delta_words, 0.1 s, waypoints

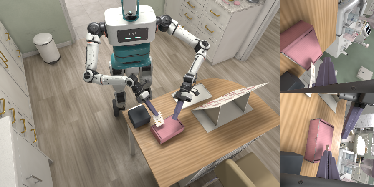R 110 1039 600, 59 61 -54, 31 -78 -54, 0. L 223 1028 567, -36 49 -80, 36 -72 -60, 0. Base. Camera 1183, 1 81 59, 100 -1 0

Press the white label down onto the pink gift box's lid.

R right 38 down 4 near 32 cw 3 close 1 L right 0 tipaway 0 B500500500
